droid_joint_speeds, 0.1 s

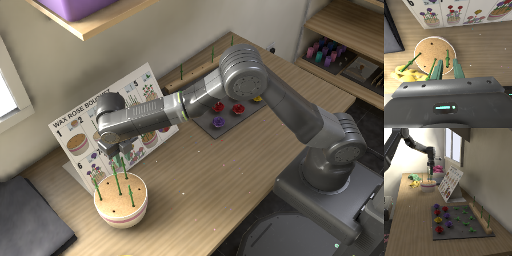R joints -50 54 53 0 73 50, 524 461 1020, -1 0 -100, 0 -100 0, 24. Torso joints 525. Base. Camera -121 824 1988, 45 -47 -76, -72 -69 0

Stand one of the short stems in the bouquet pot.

[0.01, -0.12, -0.13, 0.00, 0.25, -0.01, 0.78, 0.000, 0.000, 0.000, 0.00]
